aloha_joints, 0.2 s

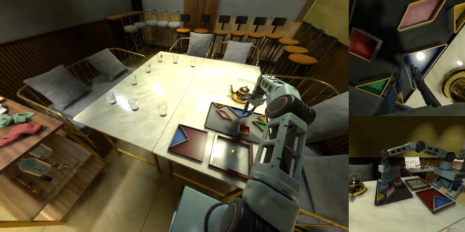R joints 14 71 24 40 -29 68 -132, 739 -99 50, 8 -7 -99, 70 71 1, 22. Torso joints 293. Base. Camera -7 165 677, 62 26 -74, 38 -92 0
[0.251, 1.242, 0.421, 0.693, -0.499, 1.184, -2.308, 0.16, 0.293, 0.000, 0.000, 0.000]

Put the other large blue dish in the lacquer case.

[0.251, 1.256, 0.417, 0.696, -0.501, 1.166, -2.305, 0.16, 0.293, 0.000, 0.000, 0.000]
